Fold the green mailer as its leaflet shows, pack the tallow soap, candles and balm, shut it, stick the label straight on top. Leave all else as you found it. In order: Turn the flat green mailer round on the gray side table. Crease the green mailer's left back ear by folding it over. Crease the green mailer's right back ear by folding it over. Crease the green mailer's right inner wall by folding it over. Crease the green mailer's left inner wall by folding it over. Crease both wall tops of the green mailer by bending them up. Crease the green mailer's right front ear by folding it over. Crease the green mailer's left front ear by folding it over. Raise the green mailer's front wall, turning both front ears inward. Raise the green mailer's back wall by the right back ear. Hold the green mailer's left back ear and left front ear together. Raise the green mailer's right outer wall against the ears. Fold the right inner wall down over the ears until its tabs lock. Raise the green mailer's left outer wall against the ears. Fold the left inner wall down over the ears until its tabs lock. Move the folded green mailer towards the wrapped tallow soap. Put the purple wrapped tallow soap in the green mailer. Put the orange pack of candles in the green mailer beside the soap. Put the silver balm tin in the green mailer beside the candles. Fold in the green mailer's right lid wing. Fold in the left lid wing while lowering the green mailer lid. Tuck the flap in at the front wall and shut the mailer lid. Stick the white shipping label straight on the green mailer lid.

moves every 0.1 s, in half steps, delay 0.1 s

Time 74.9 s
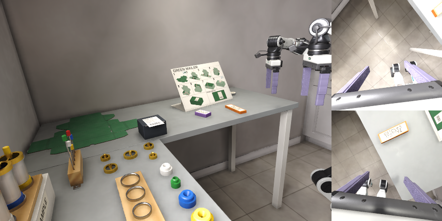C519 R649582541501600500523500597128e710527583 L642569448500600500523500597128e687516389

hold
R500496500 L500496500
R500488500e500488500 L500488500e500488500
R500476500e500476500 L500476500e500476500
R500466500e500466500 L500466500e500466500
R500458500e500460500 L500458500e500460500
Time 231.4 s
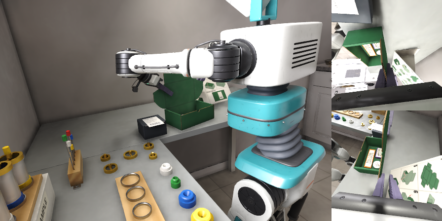C519 R548572566453582467444502583016e639527546 L505572531564564541445502583002e469517430

R519500467486500519540
R509500464485500521532
R494500464485500521500 L494500505
R481498461485500521500
R468498462485498521500
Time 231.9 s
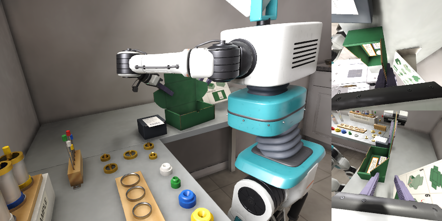C519 R550572558439567459445501584056e652533543 L506572531565564540447502585002e470517430

R460498463486498522500
R454500468485500524500
R452500474483500523488
R443502480486500519500
R437500484491500516460
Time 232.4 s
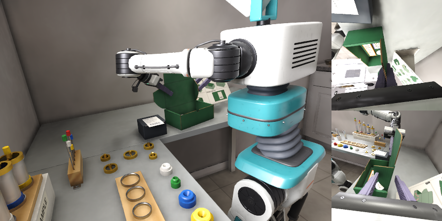C519 R538572549427547450444502583060e651542542 L505572532564564542444502583002e469517430

R458502494496502509460
R484500501498502503460
R496500505500502500469
hold
hold
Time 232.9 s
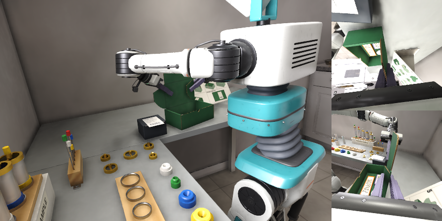C519 R531572548425541449444502583019e645545541 L505572532564564542444502583002e469517429

hold
R500500503
hold
L501500498500500500500
hold
hold
L501500498500500500532
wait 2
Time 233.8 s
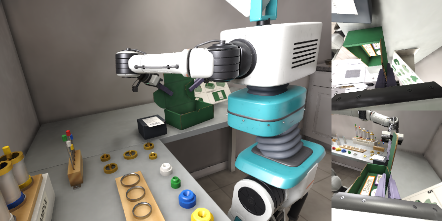C519 R531572548425541448443501582008e644545541 L505572532564564542444501583002e469517429

hold
hold
hold
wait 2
L487500491496500505500
L464500471488500516500
